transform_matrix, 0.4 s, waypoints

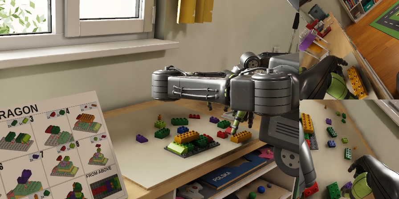R 466 -201 87, 0 0 -100, 77 64 0, 29, tips 15 17 124, 15 77 125, 6 44 75, -10 40 66, -21 39 60. L 321 -157 53, 1 0 -100, -1 100 0, 71, tips 15 12 123, 15 -105 124, 7 -44 74, -10 -40 66, -22 -39 60. Base. Camera -398 1085 558, 67 -69 -28, -70 -71 6
right matrix: -0.640 0.768 0.000 0.466 0.768 0.640 0.000 -0.201 0.000 0.000 -1.000 0.087; gripper: 0.029; thumb: 0.015 0.017 0.124; index: 0.015 0.077 0.125; middle: 0.006 0.044 0.075; ring: -0.010 0.040 0.066; little: -0.021 0.039 0.060
left matrix: -1.000 -0.007 0.009 0.321 -0.007 1.000 0.001 -0.157 -0.009 0.001 -1.000 0.053; gripper: 0.071; thumb: 0.015 0.012 0.123; index: 0.015 -0.105 0.124; middle: 0.007 -0.044 0.074; ring: -0.010 -0.040 0.066; little: -0.022 -0.039 0.060
base: 0.000 0.000 0.000

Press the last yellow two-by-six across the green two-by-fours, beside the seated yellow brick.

right matrix: -0.639 0.769 0.001 0.466 0.769 0.639 -0.002 -0.201 -0.003 -0.001 -1.000 0.087; thumb: 0.015 0.016 0.124; middle: 0.006 0.043 0.075; ring: -0.011 0.040 0.066
left matrix: -1.000 -0.007 0.009 0.321 -0.007 1.000 0.001 -0.158 -0.009 0.001 -1.000 0.027; gripper: 0.072; thumb: 0.015 0.013 0.123; middle: 0.006 -0.044 0.073; ring: -0.010 -0.040 0.065; little: -0.021 -0.039 0.060
